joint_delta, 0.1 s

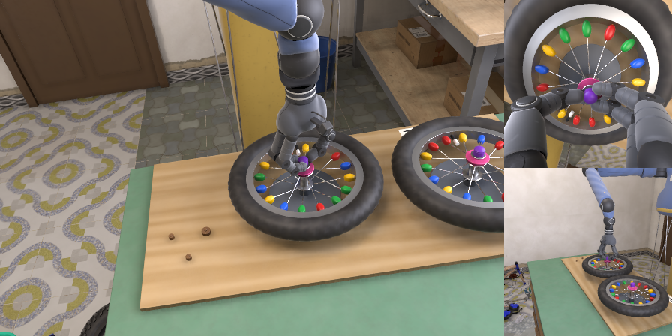R joints 91 27 -125 109 -57 -10 -119, 644 -108 118, 0 1 -100, 31 -95 -1, 10, tips 0 -17 158, 15 16 160, -15 15 160. Torso joints 878. Camera 1359 -313 789, -74 9 -67, 22 97 -11

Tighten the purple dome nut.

R478513536499469486746490t500503498i500497498m500498499
